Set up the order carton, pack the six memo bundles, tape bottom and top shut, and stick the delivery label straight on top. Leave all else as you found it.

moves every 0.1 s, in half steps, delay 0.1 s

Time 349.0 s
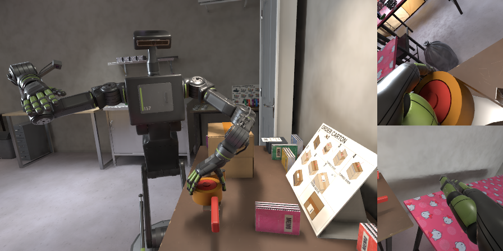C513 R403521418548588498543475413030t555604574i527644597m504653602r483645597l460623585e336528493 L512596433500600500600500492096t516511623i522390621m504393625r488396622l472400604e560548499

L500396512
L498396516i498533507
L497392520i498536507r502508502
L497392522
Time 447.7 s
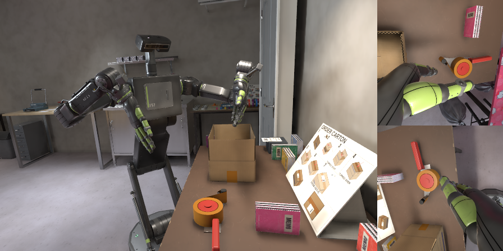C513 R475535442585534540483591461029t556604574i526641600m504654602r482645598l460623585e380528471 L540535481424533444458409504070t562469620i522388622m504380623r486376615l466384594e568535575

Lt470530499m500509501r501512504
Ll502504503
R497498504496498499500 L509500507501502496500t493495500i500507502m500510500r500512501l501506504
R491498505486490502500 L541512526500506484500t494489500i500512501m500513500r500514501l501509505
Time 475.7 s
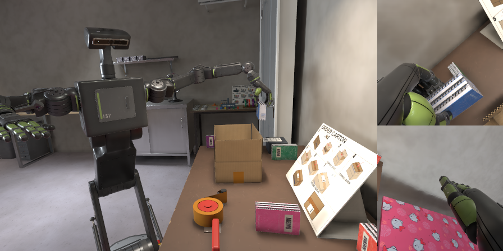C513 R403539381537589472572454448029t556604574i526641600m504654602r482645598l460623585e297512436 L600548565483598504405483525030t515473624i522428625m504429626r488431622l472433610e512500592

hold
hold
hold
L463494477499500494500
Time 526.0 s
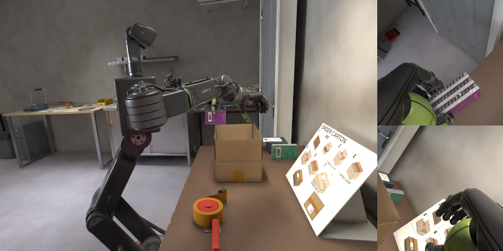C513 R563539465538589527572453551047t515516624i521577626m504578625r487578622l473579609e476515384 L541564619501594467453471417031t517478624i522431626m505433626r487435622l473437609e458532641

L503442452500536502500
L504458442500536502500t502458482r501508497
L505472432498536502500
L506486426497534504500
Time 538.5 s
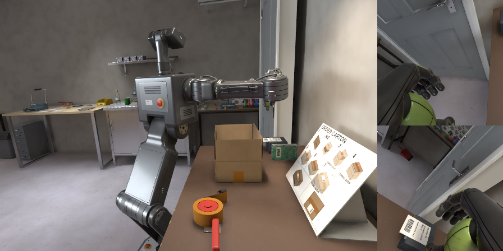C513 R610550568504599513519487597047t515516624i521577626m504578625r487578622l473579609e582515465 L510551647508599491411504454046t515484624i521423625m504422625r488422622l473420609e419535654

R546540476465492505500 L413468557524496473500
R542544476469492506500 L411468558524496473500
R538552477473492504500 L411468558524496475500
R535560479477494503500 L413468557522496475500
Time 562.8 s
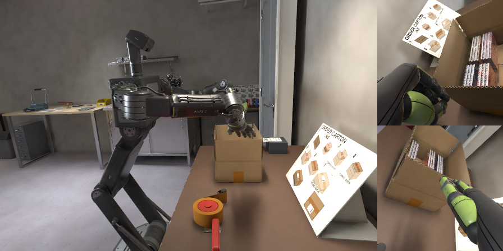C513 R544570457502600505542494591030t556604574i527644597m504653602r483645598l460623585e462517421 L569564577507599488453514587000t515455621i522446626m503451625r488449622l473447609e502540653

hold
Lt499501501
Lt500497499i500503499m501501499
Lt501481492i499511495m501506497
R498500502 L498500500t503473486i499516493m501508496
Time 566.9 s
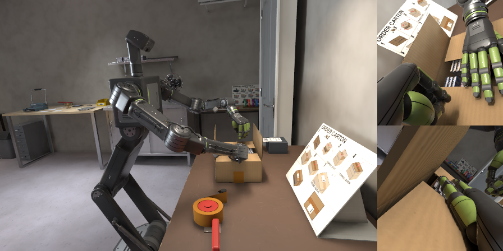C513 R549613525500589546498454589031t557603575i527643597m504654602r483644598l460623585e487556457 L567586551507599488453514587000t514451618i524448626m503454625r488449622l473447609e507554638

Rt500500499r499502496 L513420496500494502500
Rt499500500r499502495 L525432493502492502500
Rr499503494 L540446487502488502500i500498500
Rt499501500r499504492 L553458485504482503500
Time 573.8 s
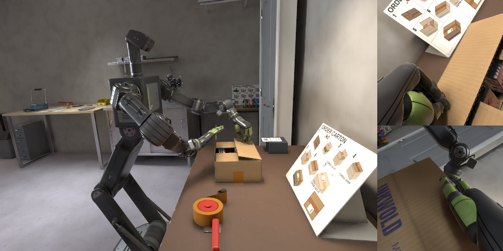C513 R533590524575560529531430564031t556604574i527645594m505653602r483645597l460623585e473540432 L570593546506600495426508567000t511453620i520457623m504449625r488449622l473447609e510554631

R539534497502506531500m500499500 Lt504496498i501501500m502505498
R529536496501504535500i501494508m500499501 Lt503504501i501497502m501503499
R519538493499500536500i501494508 Lt501510503i499493504m500501500
R514536488495496536500i501493509
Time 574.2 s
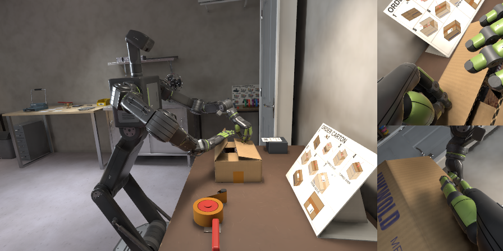C513 R543597523562573529548436560032t556604574i526647591m504653602r483645597l460623585e478538435 L570593546506600495426508567000t512454620i522457623m503449626r488449622l473447609e510554631

R507536481491492537500i501494508 Li501494502
R499536478489488537500i501492510 Lt502507502
R491538475489486535500i501491511 Li502495502
R485538474489486533500i501489513 Lt501506501
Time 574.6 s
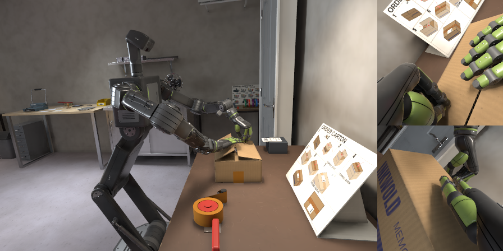C513 R545603520539587529559452565032t556604574i526649590m504654602r483645597l460623585e481531436 L570593546506600495426508567000t511458621i522455624m503449626r488449622l473447609e510554631

R484526482493490523500i502489513 Lt503491497i500503499m501504498
R491512493i501490510 Lt505475488i498514493m501509495
Ri501492508 Lt505472486i497516492m501509495
Rm500497504 Li499515492
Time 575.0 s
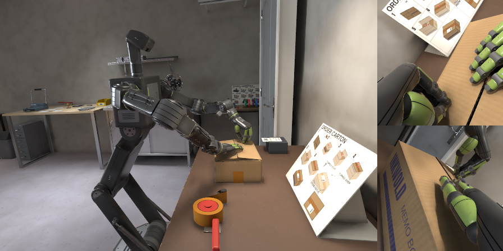C513 R543608517524593527561464570031t556604574i527643597m505656599r483646596l460623585e483529436 L570593547505600495426507567000t512457620i521453625m504451625r488449622l473447609e510555631

Rm500496504r500498502 Lt509473485i503518490m502510494
R490506497496500501500i500494506 L500496500t510470482i502520489m502511493
R484482496495498491500m499495505 L504478499i501519489
R475452494495498481500i500495505r499498502 L512458498500498500500
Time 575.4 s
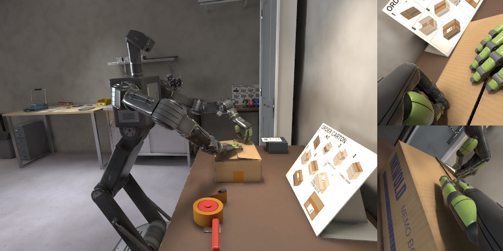C513 R543608517524593527561464570030t556604574i527642598m505655599r483645597l460623585e483528436 L570593547505600495426507567000t511454619i519454624m506449625r488449622l473447609e510555631

R470436486495498481500r500500501 L519448497500496500500t508474484i500517490m500512493
R467434473493498489500i500498503m501496505r500501500 L527450496t507481490i500511495m500510495
R468432457492500501500i499498502m501501500 L531448496t505489494i501506497m500507496
R467430445492500511500m501502498r500501499 L529444496t504496498i502502500m502505498
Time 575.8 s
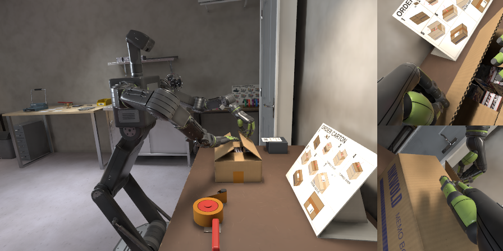C513 R539597515535590525556459572026t556604574i528639602m504651604r482645598l460623585e478517431 L574585546505600495425507566000t510453619i520456622m503449625r488449622l473447609e513550628

R464428438493500519500i499502497r500502498 L518434499t503504501i503498501m502502499
R462432436495502522500i500506494 L508424499t501510503i500493503m501501500
R472450452496502518500m500501499 L502432500
R485474478i500503496 L500452502e512470498
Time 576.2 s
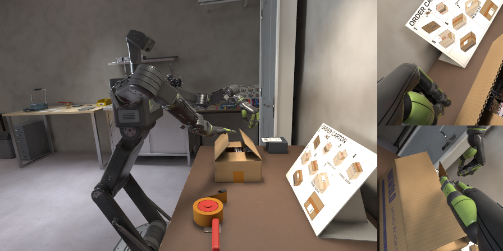C513 R531581500526595520561468573028t556604574i527640600m505653602r482646597l460623585e467498426 L580570545505600495425507565000t511457620i522455624m504449625r488449622l473447609e518544625

R495492495499498504500 L502464502t502498499i500501499m500502499e510474497
L502464502t504480492i498512495m501506497e506482497
L500468500t506466481i497520489m501510494
L498482502t506468481m501510494
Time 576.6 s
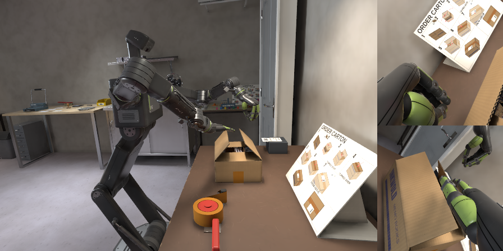C513 R529578497521596520562471573029t556604574i527643597m505654602r482646597l460623585e464495425 L580561545505600495425507566000t513459620i523453624m504451625r488449622l473447609e520538625

Lt504480489i497512494m501507496
Lt504490495i501507497m503505498
Lt503497498i503503499m503504498
Lt502505501i503498501m502502499
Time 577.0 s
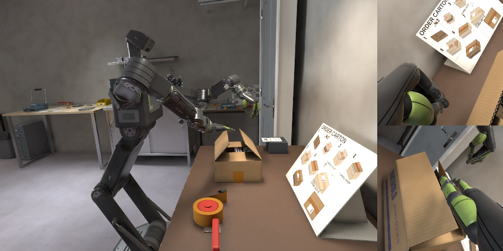C513 R529578497521596520562471573029t556604574i527643596m505654602r482646597l460623585e464494425 L580559545505600495425507566000t511452618i520455623m502450625r487449622l473447609e520537625

Lt498512503i500493503m501500500
L498498502m500500501
hold
Lt499501500i499501500m500501499
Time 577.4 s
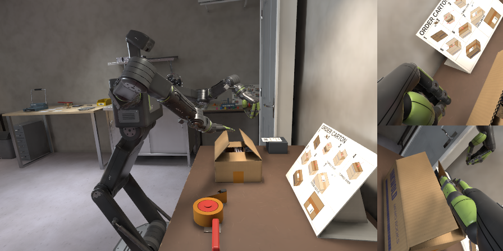C513 R529578497521596520561471573029t556604574i527643596m505654602r482646597l460623585e464494425 L580559545505600495425507566000t513457619i524452625m504450625r487449622l473447609e520537625

Lt503481492i498511495m500506496
Lt506467483i496520490m501510494
L497496504t506466480i496519489m501510494
L509480521t504476486i497512493m501509495
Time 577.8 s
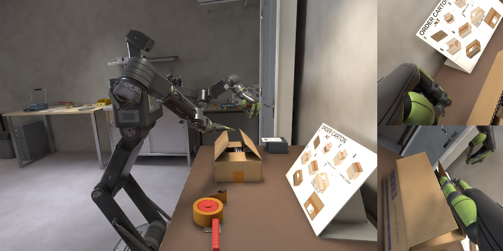C513 R529578497521596520561471573029t556604574i527643596m505654602r482646597l460623585e464494425 L580559546505600496425507566000t513455619i523456623m504451624r487449622l473447609e520537625

L524458546t504484491i500509495m499509495
L532448559t503493496i502503499m499507497
L532448559t503500499i505499501m499504498
L521464539t502508502i506494503m501501500
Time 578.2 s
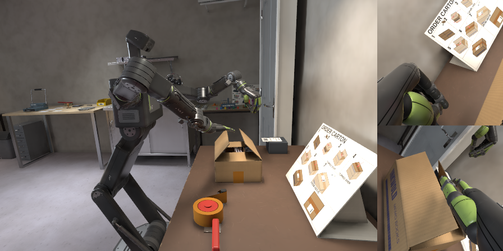C513 R529578497521596520561471573029t556604574i527643596m505654602r482646597l460623585e464494425 L584553552505600496425507565000t509454618i518457622m504449625r487449622l473447609e520533628

L506484515t501510503i503493503
hold
L498498500t500502500i499500500m500501499
Lt503482493i497511496m500506497
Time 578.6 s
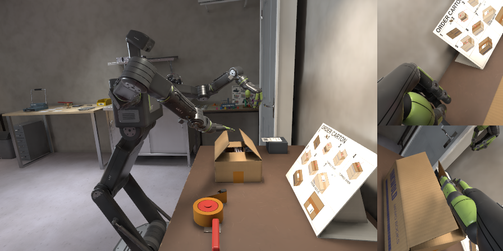C513 R529578497521596520561471573029t556604574i527643596m505654602r482646597l460623585e464494425 L588548559505600495425507566000t512461620i524450625m504450625r487449622l473447609e520531629

Lt505467483i496520490m501510494
Lt506467481i497519489m501510494
R499494504502500500500 Lt504476486i498513492m501509495
R501490508504498501500 Lt504484492i501508496m501508496
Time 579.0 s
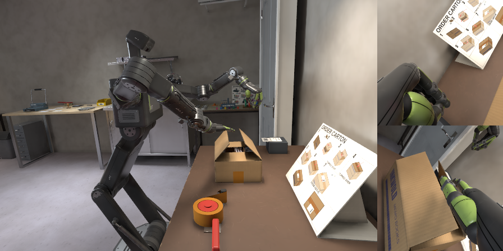C513 R529578497521596520561471573029t556604574i527643596m505654602r482646597l460623585e464494425 L588548558505600496425507565000t512455618i521456623m504450625r487449622l473447609e520531629

R502484514506498501500 Lt503493496i503503499m503506497
R505478519510498501500 Lt503501500i505498502m503504499
R509470523512496502500 Lt502509502i505494502m501502499
R511462524514496502500 Lt500511503i502493503m500502500
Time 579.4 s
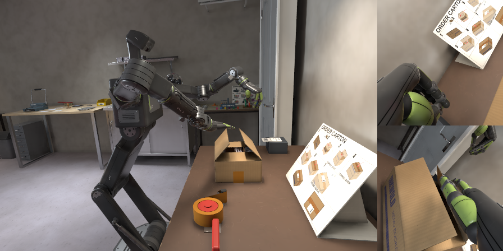C513 R530576500520595523561469573029t556604574i527643596m505654602r482646597l460623585e464496424 L588548558505600496425507566000t510454618i520456623m503449626r487449622l473447609e520531629

R511456524516496504500e493528489
R509452519516496504500e490534486 Lt500505502
R512448512516498504500e493532491 Lt502489497i499504498m500503498
R513442506515500506500e491532491 Lt505472488i497515493m501508495
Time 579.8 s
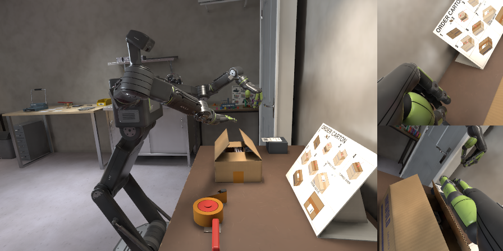C513 R533566506517592535559462571029t556604574i527643596m505654602r482646597l460623585e463501423 L588548558505600496425507566000t511465621i524451625m504450626r488449622l473447609e520531629

R514440498513502506500e489534490 Lt507463480i497520489m501511493
R516440486511506506500e485530490 Lt506473485i500513492m501509495
R516440474509508507500e483532490 Lt506482491i502508496m500507496
R515440464507510509500e481530489 Lt504491496i503502500m498506497
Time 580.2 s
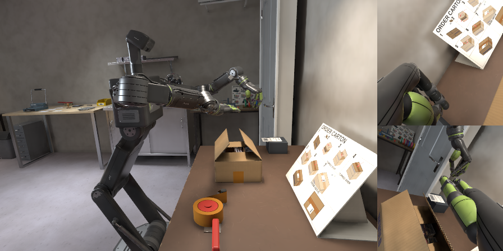C513 R536555506513589543561458567029t556604574i527643596m505654602r482646597l460623585e459507420 L588548558505600496425507566000t509455618i518458622m506449626r488449622l473447609e520531629

R515442452505514509500e479530489 Lt504500500i504497502m501504498
R512444441505518511500e479524491 Lt503508503i505493503m500501500
R511446433505522511500e477520491 Lt502510503i502492503m500501500
R508448428503526510500e479520491
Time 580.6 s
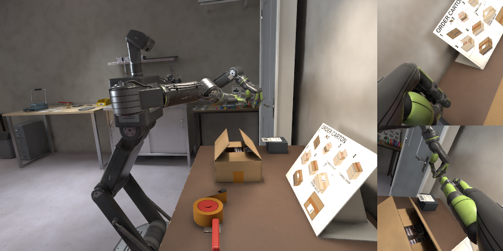C513 R539542496511588546570460559029t556604574i527643596m505654602r482646597l460623585e454513418 L588547558505600495425507566000t510455618i522457623m504449626r488449622l473447609e520531629

R505450424501528510500e477518493 Lt501501501i500499500m501501499e500498498
R503456424501528510500e478516495 Lt503481493i498511495m501506496e500498500
R498460425503528510500e480512495 Lt506466483i497519490m501510494e500498500
R496462427503528510500e482510498 Lt506466480i497519490m501511494
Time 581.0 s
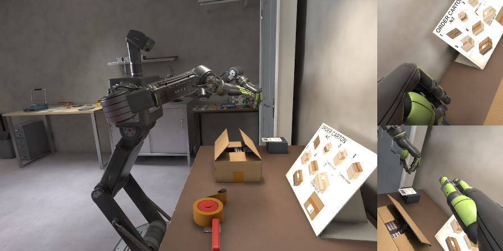C513 R541531478513588546585466541029t556604574i527643596m505654602r482646597l460623585e448517416 L588548558505600495425507566000t512460620i523453624m504450625r488449622l473447609e520531629

R493468434501526508500e486508498 Lt505476486i498513493m501509495
R490472442501524508500e488508498 Lt505484491i501509496m502508496
R489476450501520506500e490506499 Lt504492495i503503499m502506497
R491480460501516504500 Lt504500499i505499501m501504498
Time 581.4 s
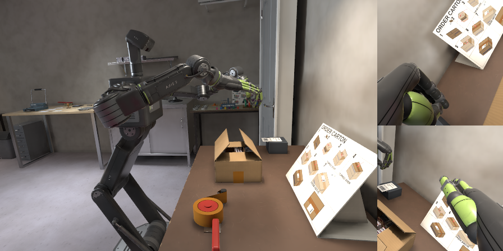C513 R541525464516588545593471524029t556604574i527643596m505654602r482646597l460623585e444519415 L588548558505600496425507566000t510454619i519457622m503449625r488449622l473447609e520531629

R492484471501512504500 Lt503508502i506494503m500501500
R494488483502508502500 Lt501510503i502493503
R497494495
R498498502 Lt500504502
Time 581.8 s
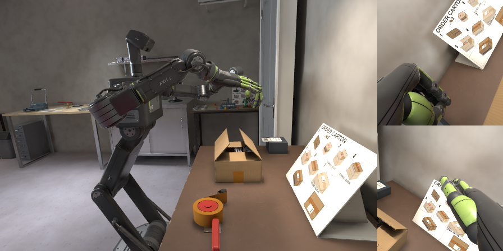C513 R539521455518588544596474512029t556604574i527643596m505654602r482646597l460623585e441518414 L588548558505600496425507566000t512458619i523454624m504449626r488449622l473447609e520531629

Lt503484494i498509496m500505497
Lt506468485i497518491m501509495
Lt507464480i496521489m501511494
Lt506474485i498515492m501509495 B503498495
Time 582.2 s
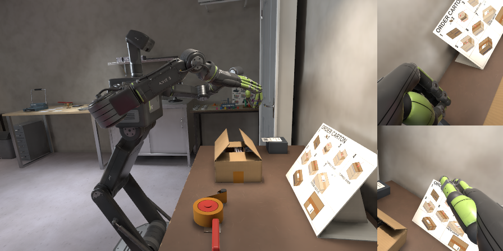C513 R539521455518588544596474512029t556604574i527643596m505654602r482646597l460623585e441518414 L588548558505600496425507566000t512456619i522454624m504451625r488449622l473447609e520531629

Lt505482490i502511494m501508495 B509492483
Lt504490495i502506498m502506497 B518484467
Lt504498498i504501500m502503498 B526476453
Lt503506501i505496502m501501500 B532469441
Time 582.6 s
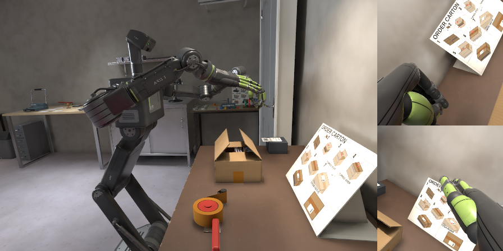C513 R537520447520588543596474507029t556604574i527643596m505654602r482646597l460623585e438519410 L591547548505600494428508569000t509455619i518455623m503449625r487449622l473447609e528531620

Lt501510502i502494502m500500501 B535465434
R497498495500500500500 Li501494502 B536465432
Lm501500500 B534466434
Lt502486495i499508497m501505497 B531469440
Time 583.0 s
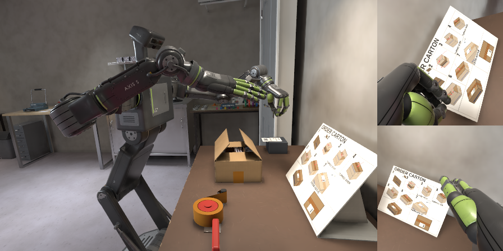C513 R528521408528588539596475488029t556604574i527643596m505654602r482646597l460623585e422518393 L600548496504600495443507582000t512462620i524450625m503449626r488449622l473447609e551531582

Lt505469485i497518491m501510494 B526475450
Lt507464480i496521488m501511493 B519482463
R501496510 Lt505474486i498515492m501509495 B511490479
Lt505483491i502511495m502508496
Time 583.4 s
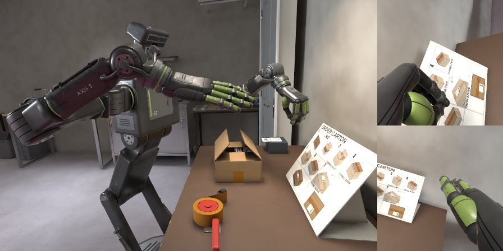C513 R513521381534588534593475473029t556604574i527643596m505654602r482646597l460623585e407518383 L598548457503600494456506590000t511455618i519455623m502450625r488449622l473447609e564531550

Lt504491495i503505498m502507496
Lt504499498i505501500m502504498
Lt503507501i506496502m502502499
Lt501511503i502493503m501500500
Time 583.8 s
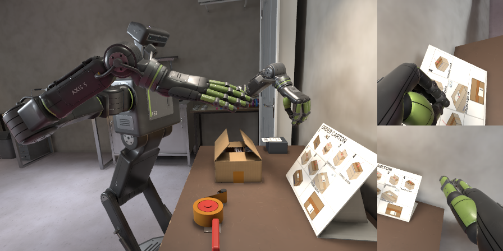C513 R512520381534588533593474473029t556604574i527643596m505654602r482646597l460623585e406518382 L598547457503600493457507590000t511455618i522455623m503449625r488449622l473447609e565531548

Lm501500500
Lt500501501i499501500m500501500
Lt503480492i497512495m501506497
Lt506465482i496521489m501510494
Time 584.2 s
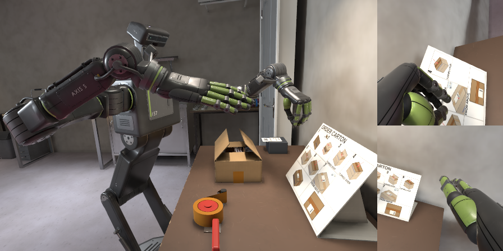C513 R512521379534588533593475472029t556604574i527643596m505654602r482646597l460623585e406518382 L598548455503600494457507590000t512464621i524449626m504450625r488449622l473447609e564531547

Lt506467481i497519489m501510494
Lt504476486i498511495m500507496
Lt503493497i503488504m500499499r499496501
Lt502530507i503454505m499469502r498477504l496488502
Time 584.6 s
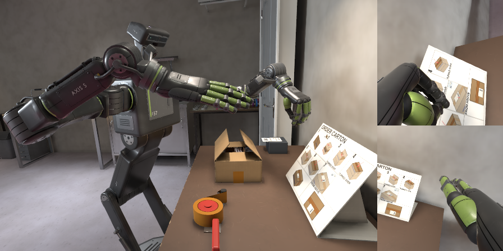C513 R512521380534588533593475472029t556604574i527643596m505654602r482646597l460623585e406518382 L598548455503600494457507590000t510454618i519456623m504449625r488449622l473447609e565531547

Lt501567499i503428494m497435495r497446498l491467500
Lt501581488i503426482m500431487r497431486l493444488
Lt500557484i501455482m501449481r501443480l500441473
Lt506528485i501480487r503469483l502462477
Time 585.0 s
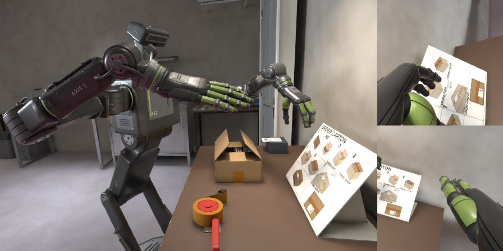C513 R512521380534588533593475472029t556604574i527643596m505654602r482646597l460623585e406518382 L598548455503600494457507590096t510509622i521389622m501393624r484401622l465416610e565531547

Lt502513490i500494494l504485487
Lt502504496i500499497m501497497r502497497l502494493
Lt500501498i499499498
Li499500499m500500499
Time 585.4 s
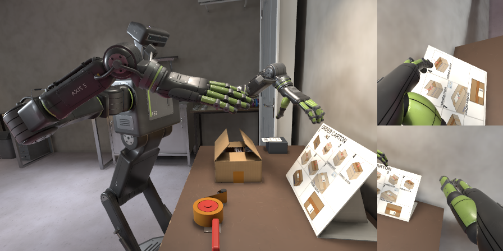C513 R512521380534588533593475472029t556604574i527643596m505654602r482646597l460623585e406518382 L598548455503600494457507590096t514537607i522370608m504370609r487370605l468378587e565531547

L496498501500502500500t500496502i499504502m500504503r500503503l501502502
L478500497500514500500t501496503i499507504m500503501
L459502492500528500500i500504502m500503503
L447504489502534498500t501496503i500504503m500501501
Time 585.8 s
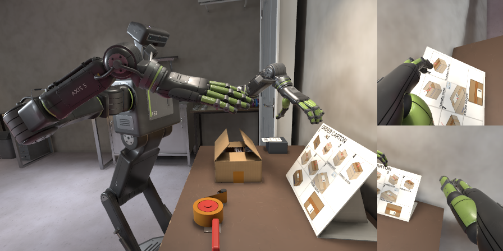C513 R512521380534588533593475472029t556604574i527643596m505654602r482646597l460623585e406518382 L596548455503600494461507592096t515535608i521373610m504372610r488372607l470377586e564531547

L445506488502536498500t500499501i500499500
L445506486502536500500t500496502i500502501m500502500
L447504487500536500500t500501499i500498498m500501500l501500501
L449502489500536500500i500499499
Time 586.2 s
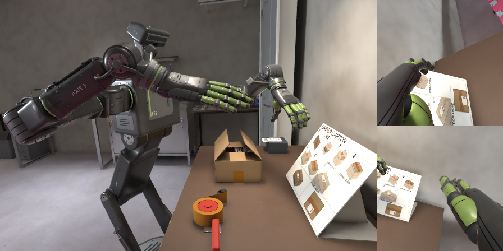C513 R512521380534588533593475472029t556604574i527643596m505654602r482646597l460623585e406518382 L585549452502600495487506599096t515532610i521375611m504373611r488373608l470378586e564533545

L447504491502536500500i500498499
R499498504 L447504489502536500500
L447504489502536500500
L445506488502534500500
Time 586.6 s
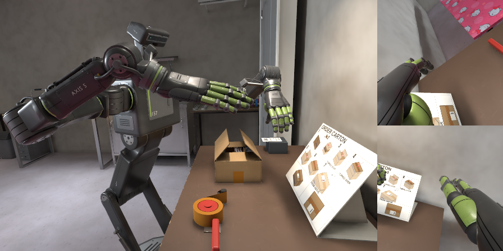C513 R512521380534588533593475472029t556604574i527643596m505654602r482646597l460623585e406518382 L575550449501600495512505599096t515532610i521374610m504374611r488373608l470378587e563534541

L443510486502534500500
L441514486502536500500
L441518486500536500500
L437522487500536500500
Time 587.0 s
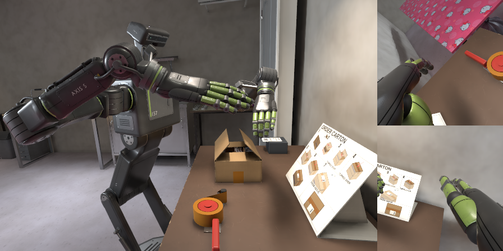C513 R512521380534588533593475472029t556604574i527643596m505654602r482646597l460623585e406518382 L561553445500600497541503591096t515533610i521374610m504374611r488373608l470378587e562536535

L433526485502536500500
L431532484502534500500
L430536484502534498500
L426540482500536498500e481514461
